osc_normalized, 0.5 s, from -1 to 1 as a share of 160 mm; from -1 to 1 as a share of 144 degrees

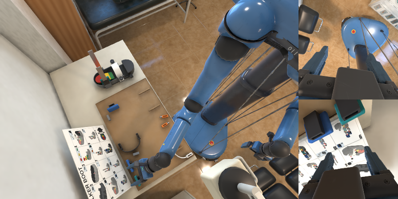R 685 -232 136, 73 -33 -61, 53 82 20, 76. L 165 216 104, 0 0 -100, 0 -100 0, 94. Base. Camera 563 -199 1121, -26 -22 -94, -63 78 -1

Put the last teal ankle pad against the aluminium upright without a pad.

[0.067, 0.221, -0.242, -0.072, 0.014, 0.070, -0.61, 0.000, 0.000, 0.000, 0.000, 0.000, 0.000, -1.00, 0.000, 0.000, 0.000]
